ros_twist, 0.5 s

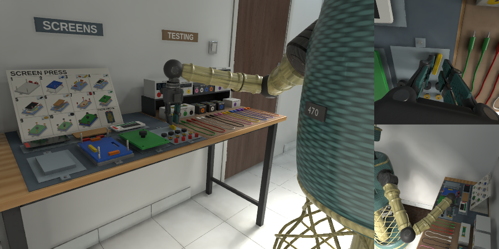R 438 -670 44, 0 -1 -100, -93 -37 0, 21. Base. Camera 487 412 349, -10 -95 -29, -99 10 3

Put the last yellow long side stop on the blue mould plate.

twist: {linear: {x: -0.001, y: -0.002, z: -0.031}, angular: {x: 0.01, y: 0.00, z: 0.02}}
gripper: {position: 0.021}
cmd_vel: {linear: {x: 0.000, y: 0.000}, angular: {z: 0.000}}
